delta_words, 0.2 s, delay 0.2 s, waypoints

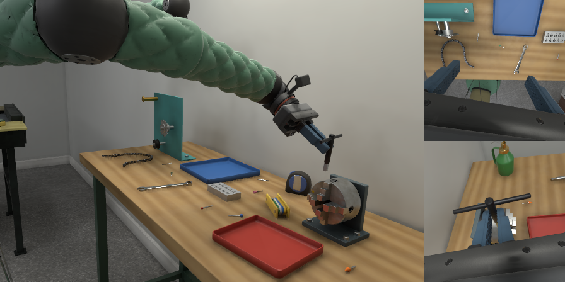R 260 173 758, 60 59 -54, -67 0 -74, 11. L -121 27 1192, 0 100 0, 36 0 -93, 110. Camera 377, 1 22 98, 100 -3 0

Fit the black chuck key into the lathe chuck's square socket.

R right 14 down 1 near 6 tipnear 3 ccw 2 tipright 4 close 11 L right 0 tipaway 0
